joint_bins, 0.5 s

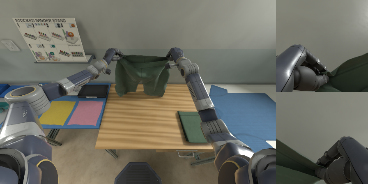R joints 31 51 -42 74 23 -27 16, 756 -211 607, 74 17 -65, 66 2 75, 0, tips 14 39 125, 22 49 125, 6 49 126, -12 47 122, -28 49 110. L joints 33 80 -101 52 55 31 43, 764 117 610, 65 -62 -44, -45 14 -88, 0, tips 15 -41 125, 22 -53 126, 3 -50 125, -12 -47 122, -28 -48 110. Torso joints 768. Base. Head 0 49. Camera 114 0 966, 66 0 -75, 0 -100 0

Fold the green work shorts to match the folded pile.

163 95 100 160 140 137 111 2 128 128 128 128 128 128 128 128 128 128 128 128 128 128 128 157 102 130 168 123 122 94 0 128 128 128 128 128 128 128 128 128 128 128 128 128 128 128 128 128 128 128 128 128
